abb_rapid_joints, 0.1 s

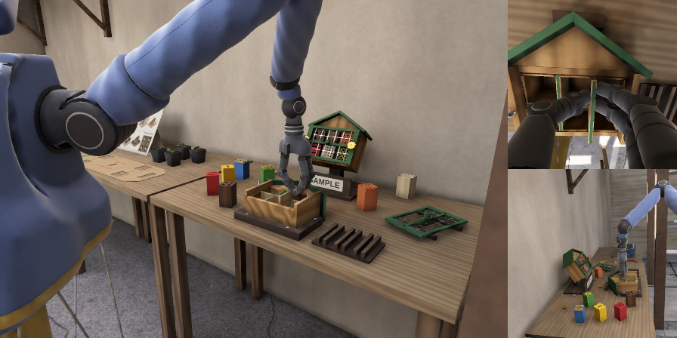R joints 12 127 -34 126 -56 17 -121, 396 -687 109, -3 -4 -100, -53 -84 5, 2, tips 0 -12 176, 15 12 178, -15 13 178. Torso joints 590. Base. Camera -648 -688 480, 95 12 -28, 13 -99 -1
MoveAbsJ [11.7,126.8,-34.1,126.1,-56.0,16.8,-121.3], vmax, fine, tool0;
g_MoveTo 1.7;
Set_thumb [0.0,-11.7,176.1];
Set_index [15.2,12.4,178.0];
Set_middle [-15.2,12.6,177.7];
Set_torso [589.9];
Set_base [0.0,0.0,0.0];

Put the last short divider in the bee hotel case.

MoveAbsJ [10.9,125.2,-34.8,126.3,-55.3,14.3,-120.9], vmax, fine, tool0;
g_MoveTo 0.0;
Set_thumb [0.0,10.3,163.8];
Set_index [15.2,-5.8,169.7];
Set_middle [-15.2,-5.5,169.8];
